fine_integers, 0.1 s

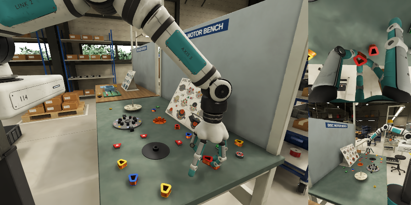R 704 -93 54, 0 -1 -100, 76 -65 0, 31, tips 0 -23 146, 100 -32 140, 14 20 146, -14 19 146, -100 -32 140. Base. Camera 441 -465 389, 18 94 -28, 98 -19 -1
70402,-9283,5430,28503,13055,-47,3086,0,-2306,14572,9987,-3245,14003,1370,1958,14594,-1353,1900,14576,-9989,-3243,14002,0,0,0

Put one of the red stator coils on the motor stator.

67705,-4212,6400,28593,12927,-114,1593,0,-1174,13993,9971,-3231,14049,768,1052,14093,-765,1030,14094,-9971,-3230,14048,0,1,-1
